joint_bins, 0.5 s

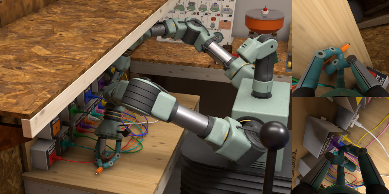R joints 123 24 -105 81 -111 93 29, 631 -131 134, 46 -1 -89, -89 2 -46, 15, tips 0 28 101, 7 6 144, -7 6 144. L joints 126 24 -129 101 -118 117 111, 494 274 15, 2 59 -81, 3 81 59, 13, tips 0 -28 100, 7 -3 143, -7 -4 144. Torso joints 46. Base. Camera -32 1433 846, 28 -86 -42, -95 -30 -1

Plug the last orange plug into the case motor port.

129 129 128 131 127 128 130 16 128 128 130 128 128 128 128 129 128 129 128 128 129 128 128 129 0 128 128 128 128 128 128 128 128 128 128 128 128 128
